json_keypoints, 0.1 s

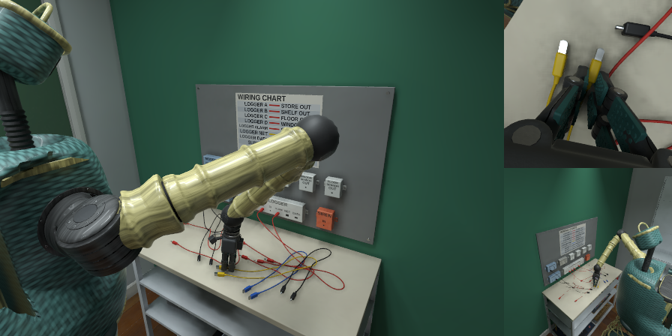R 548 -145 21, -5 12 -99, 90 43 1, 11. Camera -180 -747 766, 79 52 -34, 54 -84 -2
{"arm": {"points": [553.9, -159.5, 139.7, 534.3, -151.8, 20.5, 562.3, -138.6, 20.8]}}

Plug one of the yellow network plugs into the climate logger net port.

{"arm": {"points": [554.0, -159.7, 138.1, 539.2, -149.4, 19.0, 557.4, -140.9, 19.2]}}
